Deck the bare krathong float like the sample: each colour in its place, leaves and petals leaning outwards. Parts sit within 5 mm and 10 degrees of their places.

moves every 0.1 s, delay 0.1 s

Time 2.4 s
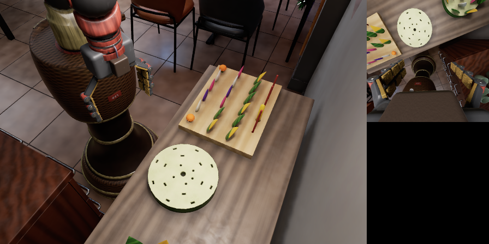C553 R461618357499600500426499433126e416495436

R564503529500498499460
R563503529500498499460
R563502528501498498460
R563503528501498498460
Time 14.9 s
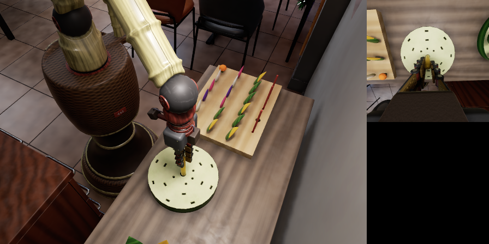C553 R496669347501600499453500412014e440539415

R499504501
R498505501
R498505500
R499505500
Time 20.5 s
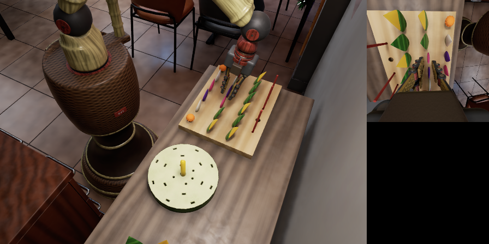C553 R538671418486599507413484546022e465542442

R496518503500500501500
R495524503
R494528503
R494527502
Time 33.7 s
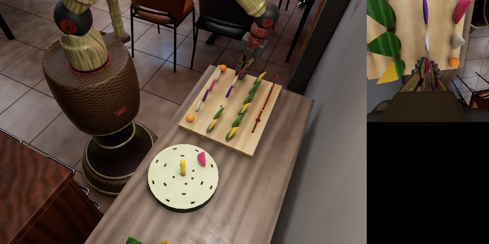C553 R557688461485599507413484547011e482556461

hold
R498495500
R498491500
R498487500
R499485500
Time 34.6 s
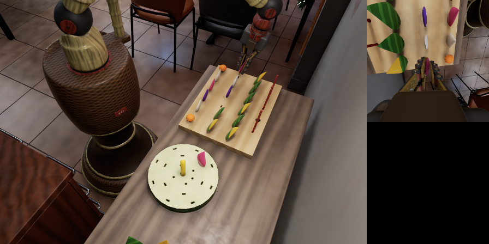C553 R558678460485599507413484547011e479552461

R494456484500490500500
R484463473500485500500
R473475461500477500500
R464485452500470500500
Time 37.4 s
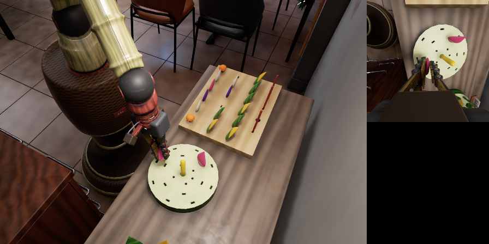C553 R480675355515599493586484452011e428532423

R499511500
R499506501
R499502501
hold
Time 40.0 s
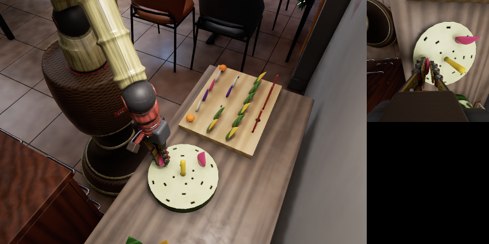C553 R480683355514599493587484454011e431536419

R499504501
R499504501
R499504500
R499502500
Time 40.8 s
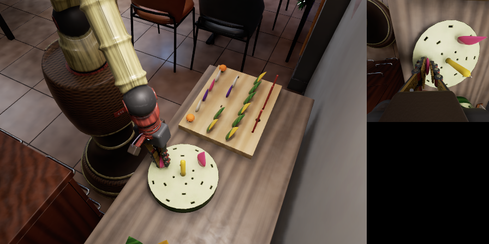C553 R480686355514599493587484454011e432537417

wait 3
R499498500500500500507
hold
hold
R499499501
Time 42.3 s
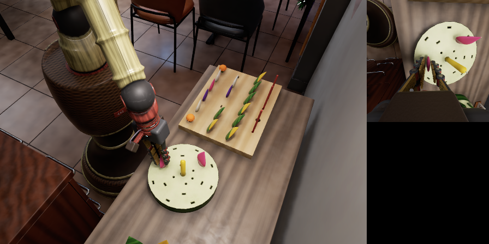C553 R479681356514599492587484454018e430535419

R494465504501500500505
R499470509
R506476516501500501500
R517487531502500504500
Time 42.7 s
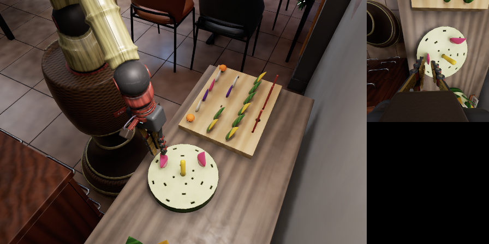C553 R478669358514599493587484453018e425529426

R526493542503500506500
R533497552504500507500
R536497556505500508500
R537498559506500510500
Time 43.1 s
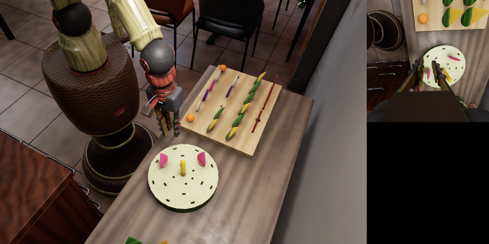C553 R489666375506600497588493453023e429527433

R537499559506500510500
R537499557506500509500
R535498556506500508500
R531499549505500506500
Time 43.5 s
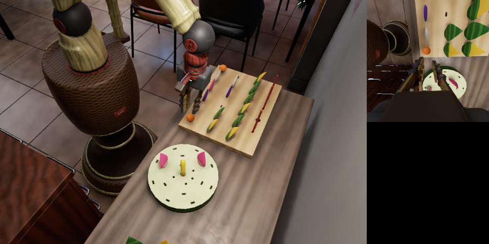C553 R505666398492600503588509453023e440529439

R524502541504500504500
R515506527503500502500
R507508516
R501509507
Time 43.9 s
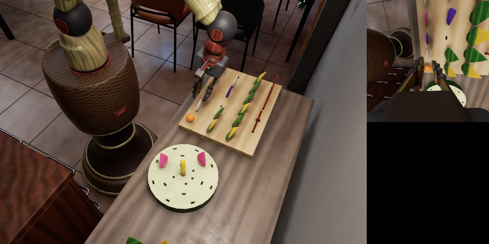C553 R514668413485599507587516453023e449532442

R499506502
hold
hold
R499498500500500500500
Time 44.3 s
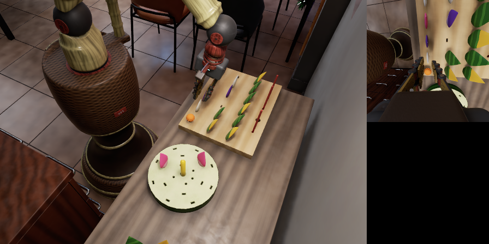C553 R514670414486599508587516453023e450533442

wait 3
R498499500
hold
R497498500
R498498500
hold
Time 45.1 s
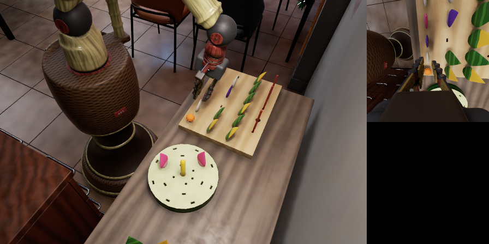C553 R514670414486599508587516453023e450533442

hold
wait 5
R498503500
R497509501
R496518501
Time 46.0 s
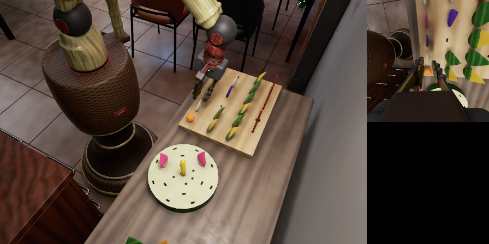C553 R514671414486599507587516453023e450533442

R495525502501500500500
R495529502
R495527502
R495521502
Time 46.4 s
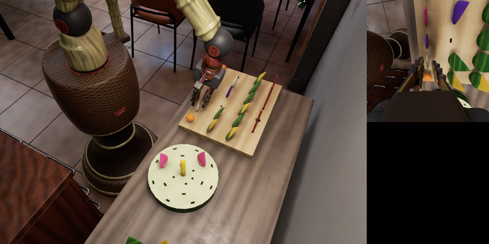C553 R512682414485599508587517454023e455537440

R496514502
R497507501
R498503501500500500488
R498501500
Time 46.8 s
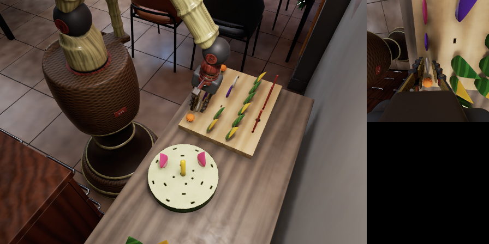C553 R511688415485599508587517454023e457540439

hold
R499499500
hold
hold
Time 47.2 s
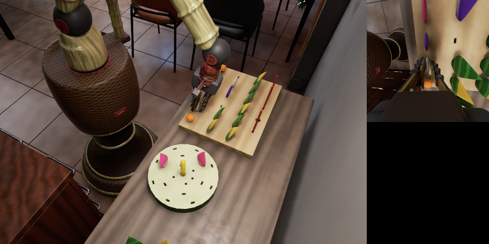C553 R511688415485599509587517454011e458541438

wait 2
R499497500
R499494500
R498491500
R498488500
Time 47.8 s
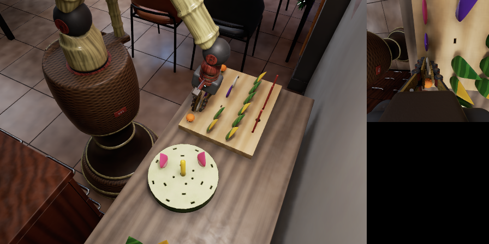C553 R511688415485599509587517454011e458540439

R498485500
R500479500
R501472499
R504462495
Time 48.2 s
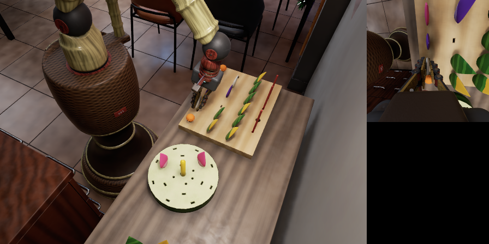C553 R511682415485599508587517454011e455538440

R505455490
R504456478
R502463464500499500500
R500476448
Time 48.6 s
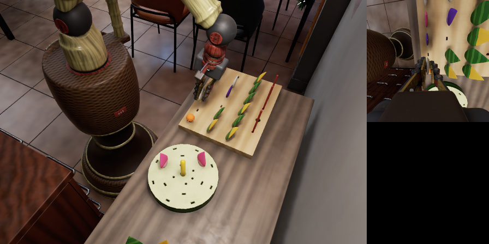C553 R513667411485599508587517454011e449532441

R499486438
R497495433499500500500
R497497433
R496499433
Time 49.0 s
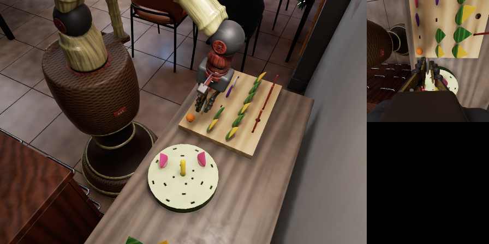C553 R514660388485599509587517454011e450535432

R496499433
R496504433
R496509435499500499500
R497519442
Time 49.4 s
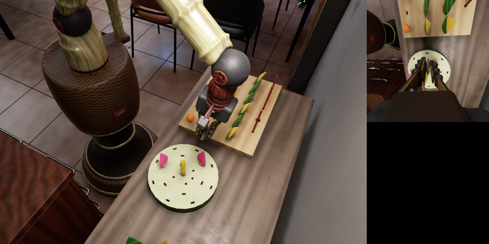C553 R513660361486599508587517454011e453542418

R497526451
R498532467
R498533480
R499527492
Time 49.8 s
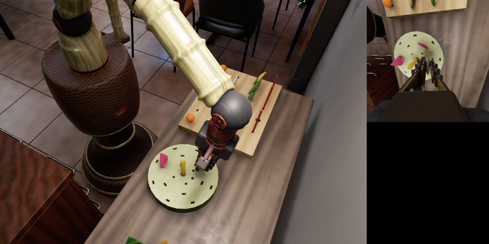C553 R512670341486599509587517454011e457554404

R499519498
R499510500
R498506501
hold
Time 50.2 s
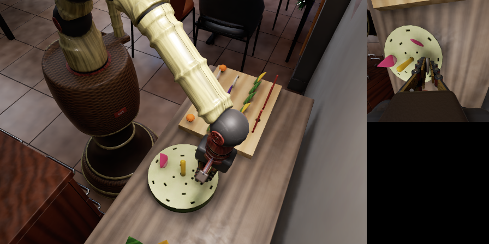C553 R512679338486599508587516454011e459559401

hold
hold
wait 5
R499499500
R499501500500500501500
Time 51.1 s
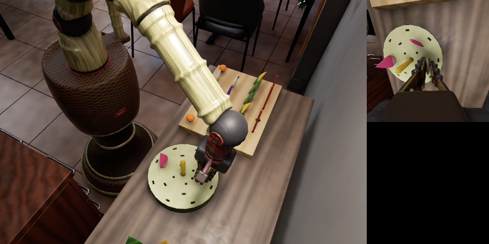C553 R512680338486599508587516454011e459559401

R499503499501500502500
R499504500501500502500
R499504500
R499504500
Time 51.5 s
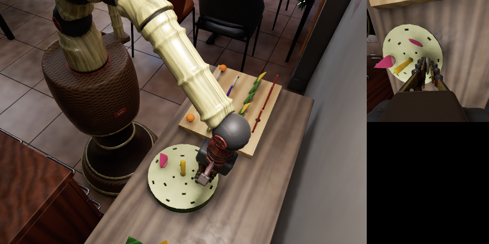C553 R512682338484598509587518454011e460561400

R498505500
R498505500
R499505501
R499504501
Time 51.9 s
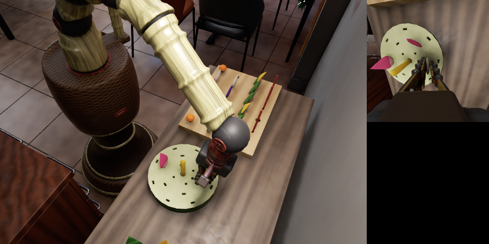C553 R512684338484598509587518454011e461562400

R499504501
R498504500
hold
hold
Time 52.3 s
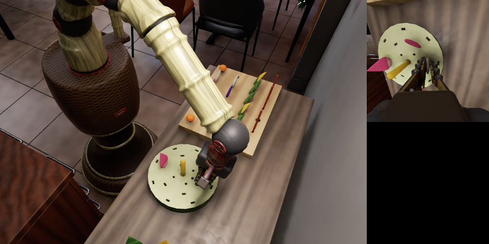C553 R512686338484598509587518454011e461563399

R499498500
hold
R499498500500500500507
hold
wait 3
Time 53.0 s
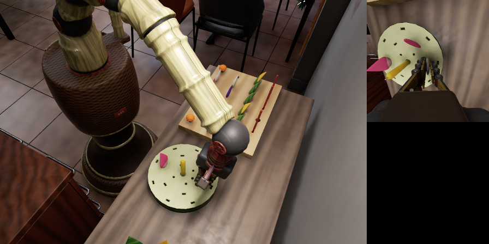C553 R512687338484598509587518454013e461564399

hold
hold
R499495500
R500490500
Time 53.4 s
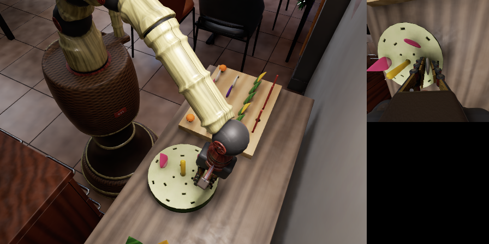C553 R512687338484598509587518454018e461564399

R502481499
R503473499
R504466498
R504462498500500500505
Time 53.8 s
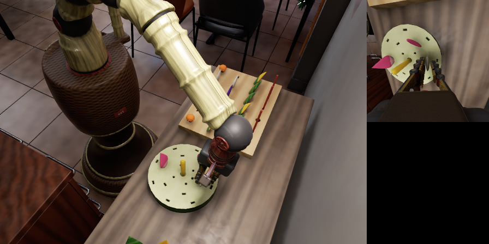C553 R513680338484598508587518454018e461561400

R505462503
R506466512
R506476529
R506485545
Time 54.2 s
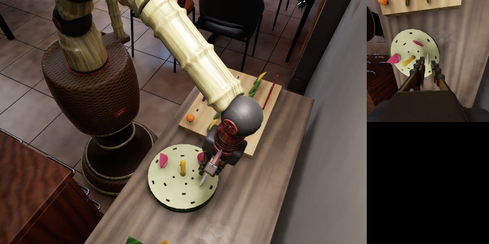C553 R516667339484598508587518454018e459556404

R507493559
R507497565
R508498567
R507499567
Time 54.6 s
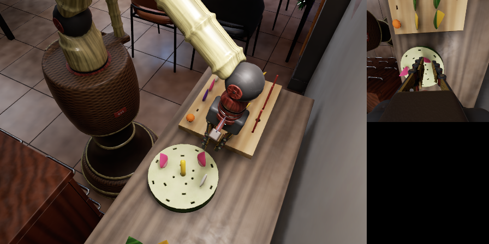C553 R519663360484598508587518454023e458547416

R507499567500500499500
R507499568
R508498568
R508498568
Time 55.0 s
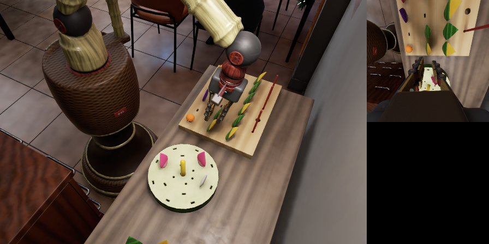C553 R523663387485599507587517454023e456539430

R508499567
R507499568
R507499567501501499500
R507499565
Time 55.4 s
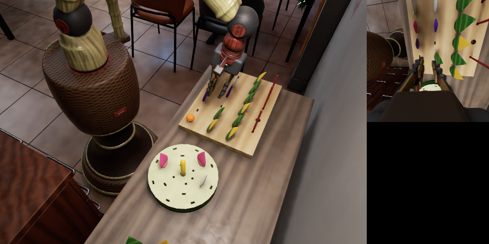C553 R526663414484599506587517454023e455535443

R505502557
R503509545
R501514528
R499515514
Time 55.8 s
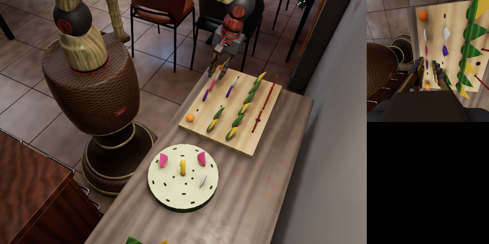C553 R528665437485599506587516453023e455534452

R498511505
R497507501
hold
hold
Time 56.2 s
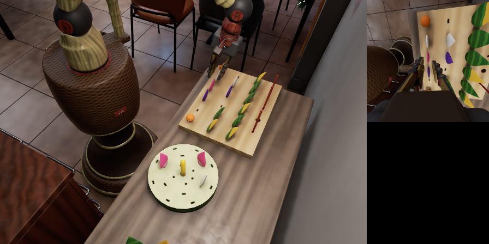C553 R528670441485599507587516453023e458535453

hold
R499499500
hold
hold
hold
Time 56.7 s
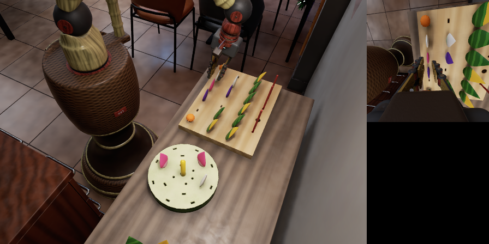C553 R528671441485599507587516453023e458536453

hold
R498502501
R497508501
R496518501501500500500
R496525501
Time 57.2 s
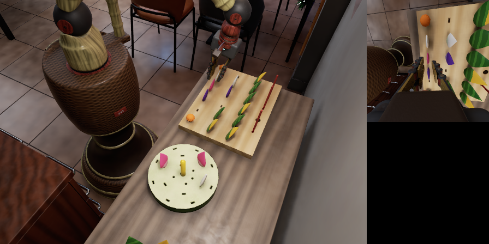C553 R528673441485599507587516454023e458536453

R495528502
R495526503
R495520503
R496514501
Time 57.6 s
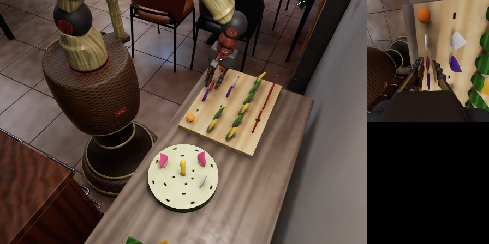C553 R527685442485599508587517454023e463541452

R497507500
R498504500500500499487
hold
hold
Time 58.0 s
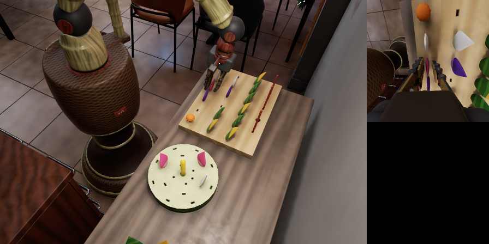C553 R526688442486599508587516454023e465543452

R498498500
hold
hold
hold
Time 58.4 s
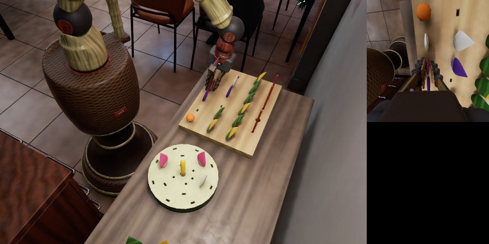C553 R526688442486599508587516454011e465543452

hold
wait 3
R499495500
R499491500
R499488500
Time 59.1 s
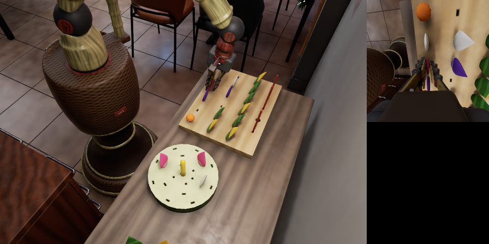C553 R526688442486599508587516454010e465543452

R498486500
R499480500
R501472499
R503461497
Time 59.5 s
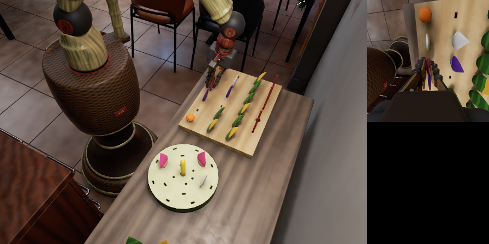C553 R526683442486599508587516454010e462540452

R504453492500501500500
R502449483500503500500
R498452472500505501500
R493461459500508501500
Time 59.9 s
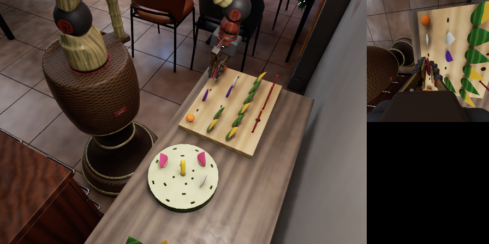C553 R528669440486599508587516453010e455534452

R488471449500511501500
R484482442500514500500
R481489438500516500500
R480495437499517500500
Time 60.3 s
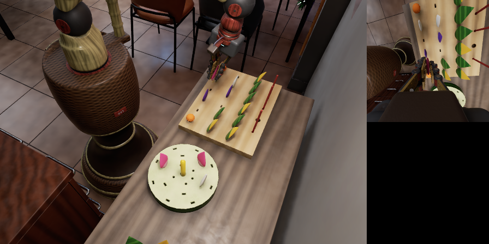C553 R524654420487599511579516441010e449530446

R479497436499518500500
R479499437499519500500
R479499436499520500500
R480499436499520501500
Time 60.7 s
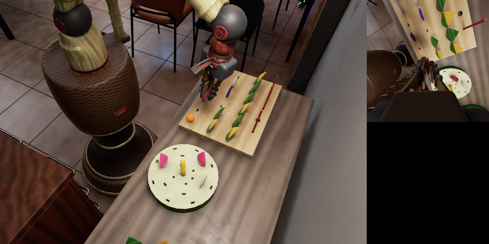C553 R517653395491599514562516423010e446531435

R480499436499520501500
R479500436499519500500
R479501436499519500500
R479504437499518500500
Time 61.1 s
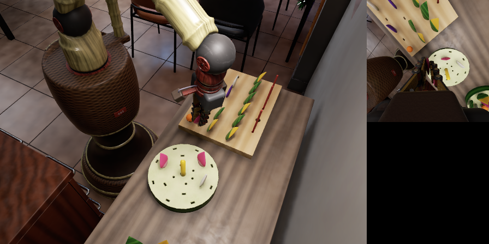C553 R509653369494599516538517409010e445535423

R480509438499517500500
R482517443498515500500
R484523448498513500500
R487531458499510500500
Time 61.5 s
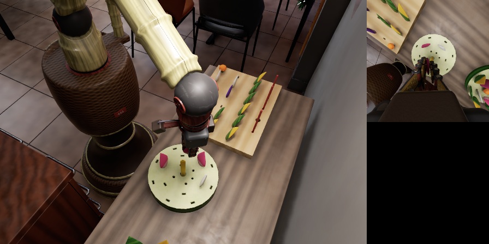C553 R502656344498599517516517403010e444543408

R490537467499507500500
R493539479499504500500
R496536489499503500500
R498527496
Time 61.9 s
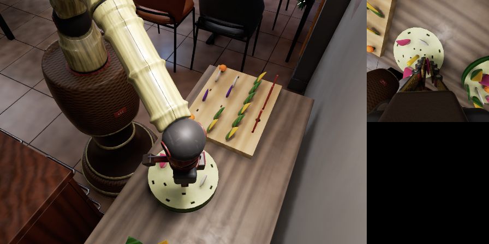C553 R497670330499599517505517402010e445553397

R499519500
R500510500
R500505501
hold
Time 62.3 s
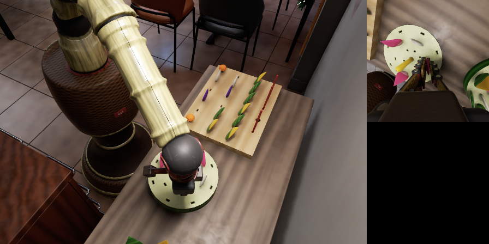C553 R497679329500599516504516401010e446557394

hold
hold
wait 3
R500498502
hold
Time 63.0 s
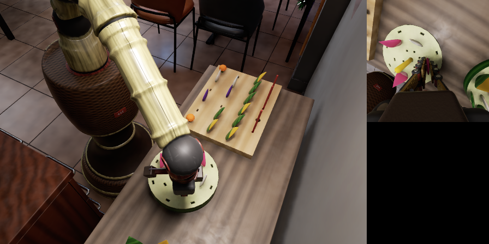C553 R497680328500599516504516401010e447557394

hold
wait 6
R499499500
R498501500
R498503500501500500500
